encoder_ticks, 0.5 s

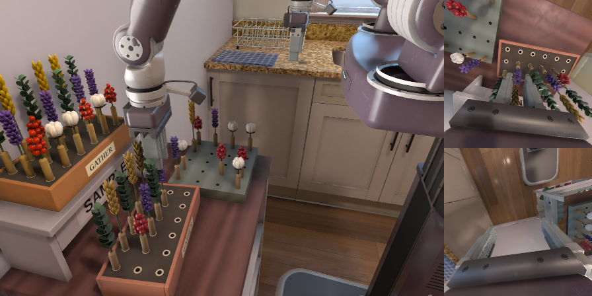R joints 26 3 34 124 0 18 -27, 285 -300 248, 0 0 -100, 0 100 0, 94. L joints 11 39 26 85 0 30 0, 478 266 172, -1 0 -100, -19 98 0, 26. Torso joints 912. Base. Camera 196 694 511, 27 -80 -54, -95 -32 -1
2349,2083,2440,3464,2049,2254,1746,94,2168,2491,2347,3013,2051,2392,2047,26,912,0,0,2048

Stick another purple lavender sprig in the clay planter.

2349,2084,2440,3462,2048,2255,1747,94,2057,2419,2342,3061,2051,2420,2158,32,911,0,0,2048
